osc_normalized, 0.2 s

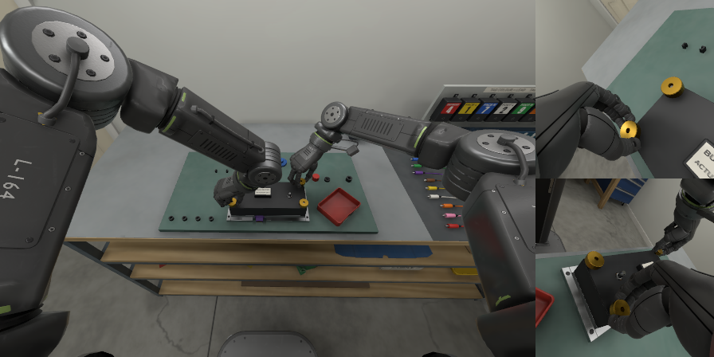R 531 -104 92, 1 0 -100, -50 87 -1, 18, tips 14 24 104, 20 54 106, 5 56 105, -8 35 47, -18 36 43. L 459 98 92, 0 0 -100, -18 -98 0, 18, tips 12 -23 105, 20 -53 105, 5 -55 105, -8 -35 47, -18 -35 43. Base. Head 0 49. Camera 133 -2 560, 66 0 -75, 0 -100 0

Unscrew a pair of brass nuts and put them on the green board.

[0.003, 0.004, 0.000, 0.001, 0.006, 0.039, 0.92, -0.012, 0.003, 0.001, 0.000, 0.000, 0.000, 0.000, 0.000, 0.000, -0.006, 0.005, -0.005, 0.000, 0.000, 0.000, -0.003, -0.001, 0.002, -0.006, -0.008, 0.034, 0.92, 0.000, 0.000, 0.000, 0.000, 0.000, 0.000, 0.000, 0.000, 0.000, 0.000, 0.000, 0.000, 0.000, 0.000, 0.000, 0.000, 0.000, 0.000, 0.000, 0.000]
